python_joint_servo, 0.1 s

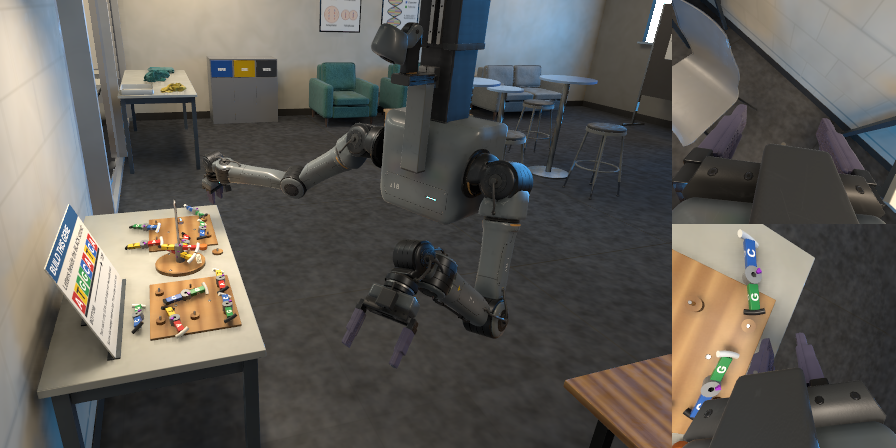R joints 14 48 46 50 28 -81 -10, 215 -923 105, -21 -42 -88, -94 -17 31, 32. L joints 14 11 2 123 -12 -89 26, 573 314 251, 73 18 -65, 24 -97 0, 94. Torso joints 409. Base. Camera 1161 833 854, -62 -67 -40, -74 67 4
right.servo_j([0.245, 0.845, 0.798, 0.873, 0.483, -1.413, -0.169])
right.gripper.move(0.032)
left.servo_j([0.246, 0.200, 0.033, 2.148, -0.203, -1.561, 0.448])
left.gripper.move(0.094)
torso.move(0.409)
base.move(0.000, 0.000, 0.000)

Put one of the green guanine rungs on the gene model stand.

right.servo_j([0.245, 0.842, 0.799, 0.876, 0.483, -1.413, -0.170])
left.servo_j([0.249, 0.204, 0.030, 2.145, -0.203, -1.561, 0.451])
base.move(-0.016, -0.054, 0.115)
